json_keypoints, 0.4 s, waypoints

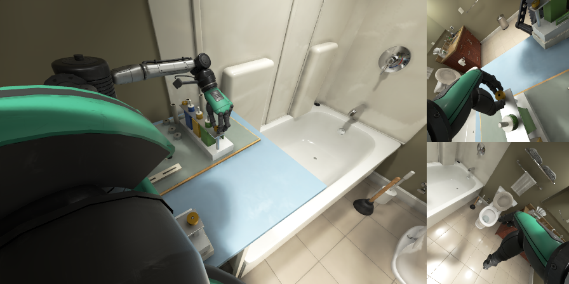R 423 -420 512, 0 0 -100, 100 0 0, 96, tips 15 -12 123, 21 106 124, 4 106 125, -13 107 122, -28 104 102. L 397 442 159, 0 -1 -100, 1 100 -1, 17, tips 15 -30 124, 24 -63 125, 6 -62 125, -10 -43 56, -22 -42 51. Base. Head 50 42. Camera 68 64 558, 46 57 -69, 76 -65 -2
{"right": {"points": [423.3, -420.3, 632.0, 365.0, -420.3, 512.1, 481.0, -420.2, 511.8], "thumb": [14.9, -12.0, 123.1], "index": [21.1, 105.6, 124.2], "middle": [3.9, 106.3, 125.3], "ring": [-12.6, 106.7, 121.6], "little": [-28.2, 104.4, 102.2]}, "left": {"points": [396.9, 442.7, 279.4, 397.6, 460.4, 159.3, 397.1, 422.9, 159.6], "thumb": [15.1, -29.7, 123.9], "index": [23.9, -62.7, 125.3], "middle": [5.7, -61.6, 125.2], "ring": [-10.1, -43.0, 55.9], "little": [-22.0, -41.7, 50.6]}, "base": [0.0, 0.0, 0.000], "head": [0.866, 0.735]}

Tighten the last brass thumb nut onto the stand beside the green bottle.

{"right": {"points": [423.5, -420.1, 632.0, 365.2, -420.1, 512.1, 481.2, -420.0, 511.8]}, "left": {"points": [394.5, 442.9, 279.0, 395.2, 453.2, 158.9, 394.9, 430.6, 159.1], "thumb": [16.1, -41.6, 120.9], "index": [22.8, -55.3, 123.2], "middle": [5.5, -55.6, 122.9], "ring": [-10.2, -43.3, 55.8], "little": [-21.6, -41.7, 50.5]}, "head": [0.864, 0.733]}
